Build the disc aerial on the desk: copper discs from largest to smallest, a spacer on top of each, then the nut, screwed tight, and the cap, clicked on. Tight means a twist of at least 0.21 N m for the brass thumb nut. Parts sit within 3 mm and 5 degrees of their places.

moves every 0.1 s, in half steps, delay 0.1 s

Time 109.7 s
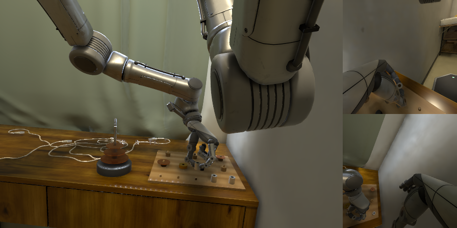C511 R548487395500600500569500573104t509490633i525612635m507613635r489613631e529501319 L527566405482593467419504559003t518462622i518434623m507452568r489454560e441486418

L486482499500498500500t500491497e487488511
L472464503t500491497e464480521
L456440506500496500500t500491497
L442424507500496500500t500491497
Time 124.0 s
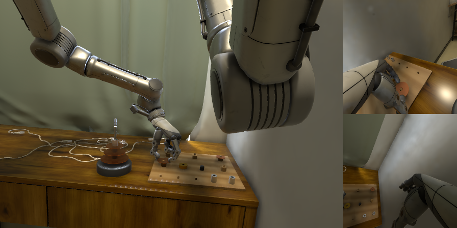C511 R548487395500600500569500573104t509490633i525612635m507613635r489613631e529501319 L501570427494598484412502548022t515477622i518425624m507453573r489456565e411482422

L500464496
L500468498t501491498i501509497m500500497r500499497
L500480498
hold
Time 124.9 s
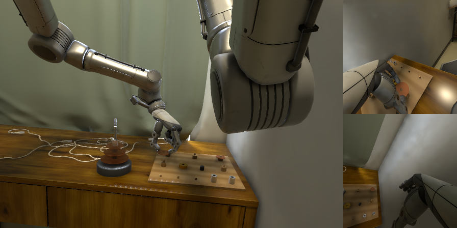C511 R548487395500600500569500573104t509490633i525612635m507613635r489613631e529501319 L501563427494598484412502548022t515478623i518426624m507452568r489454560e407478424

L471434491498500502500
L461412488
L457400488
L455400486496500500500
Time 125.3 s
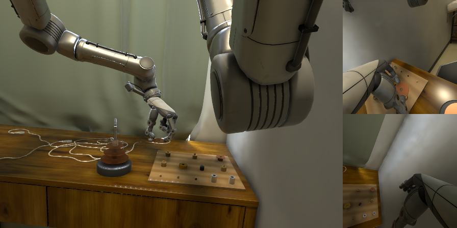C511 R548487395500600500569500573104t509490633i525612635m507613635r489613631e529501319 L494548425493598483412502547022t515478623i518426624m507452568r489454560e395468427

L442408485494500503500e441430510
L428422481e434426502
L414448478496500502500
L403474475
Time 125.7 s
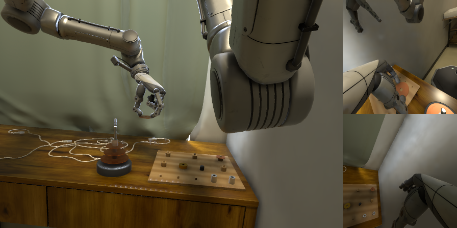C511 R548487395500600500569500573104t509490633i525612635m507613635r489613631e529501319 L480530422492598482412502547022t515478623i518426624m507452568r489454560e380452426

L414492478496500502500
L432500482496500502500
L459510488
L479518492
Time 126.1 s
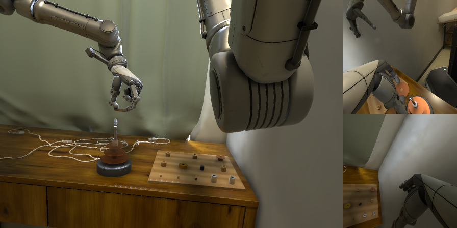C511 R548486395500600500569500573104t509490633i525612635m507613635r489613631e529501319 L463529418491598480412502547022t515478623i518426624m507452568r489454560e370445422

L494522497
L500520496
L500512496
L498504498500500500500
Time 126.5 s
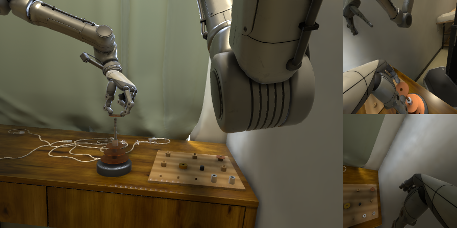C511 R548487395500600500569500573104t509490633i525612635m507613635r489613631e529501319 L462533417491597479412502547022t515478623i518426624m507452568r489454560e370447422

hold
hold
L502496496
hold
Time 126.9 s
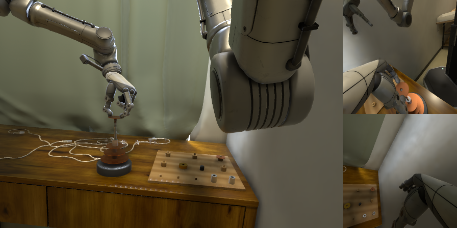C511 R548487395500600500569500573104t509490633i525612635m507613635r489613631e529501319 L461534417491597479412502547022t515478623i518426624m507452568r489454560e370447422

hold
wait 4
L500502498
L500504498
L500504496
